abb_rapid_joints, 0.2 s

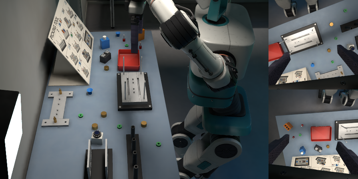R joints -16 139 52 91 139 -107 40, 361 -265 383, 2 0 -100, 2 100 0, 128. L joints 146 26 -107 94 140 -97 63, 358 102 334, 0 0 -100, 0 100 0, 128. Torso joints 329. Base. Camera 236 1133 981, 9 -75 -65, -99 -14 2
T_ROB_R: MoveAbsJ [-16.3,139.0,51.7,90.7,139.3,-107.2,40.2], vmax, fine, tool0;
T_ROB_R: g_MoveTo 128.0;
T_ROB_L: MoveAbsJ [146.4,26.1,-107.5,94.1,140.0,-97.4,63.3], vmax, fine, tool0;
T_ROB_L: g_MoveTo 128.0;
Set_torso [328.7];
Set_base [0.0,0.0,0.0];

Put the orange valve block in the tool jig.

T_ROB_R: MoveAbsJ [-12.5,137.4,46.9,90.9,138.2,-107.1,38.5], vmax, fine, tool0;
T_ROB_L: MoveAbsJ [146.3,26.1,-107.5,94.2,139.9,-97.3,63.4], vmax, fine, tool0;
Set_torso [329.6];
Set_base [-0.2,0.0,0.0];
